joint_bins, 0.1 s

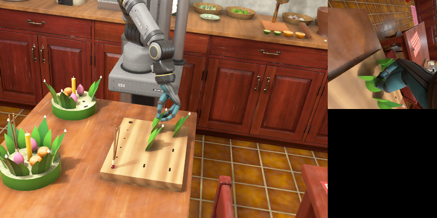R joints 32 33 62 113 -40 33 -51, 467 156 86, 37 -37 -85, 0 92 -40, 2, tips 13 30 104, 18 44 106, 4 45 106. Torso joints 512. Camera 1451 230 678, -87 -6 -49, -12 99 9

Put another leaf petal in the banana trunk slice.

131 126 132 127 131 131 126 2 128 128 128 128 128 128 128 128 128 128
